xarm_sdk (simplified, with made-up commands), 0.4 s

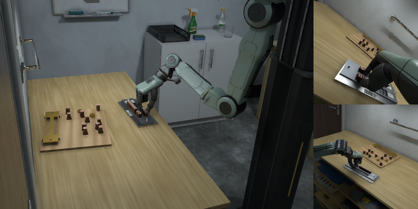R 435 -305 43, 9 1 -100, 99 7 9, 3, tips 19 41 149, 21 72 151, 8 54 76, -13 51 68. Base. Camera 795 1110 774, -26 -86 -43, -96 26 4
arm.set_servo_cartesian([434.9, -305.4, 43.1, 175.0, -0.2, 94.2])
arm.set_gripper_position(23)
arm.move_thumb(19.3, 40.8, 148.9)
arm.move_index(21.2, 72.0, 150.7)
arm.move_middle(8.0, 54.0, 75.8)
arm.move_ring(-13.5, 51.3, 67.6)
base.move(0.0, 0.0, 0.0)

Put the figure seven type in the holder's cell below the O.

arm.set_servo_cartesian([433.1, -305.1, 47.1, 175.1, -0.2, 94.2])
arm.set_gripper_position(53)
arm.move_thumb(19.2, 36.9, 148.7)
arm.move_index(20.3, 75.5, 150.2)
arm.move_middle(8.0, 53.5, 76.4)
arm.move_ring(-13.4, 50.5, 68.1)
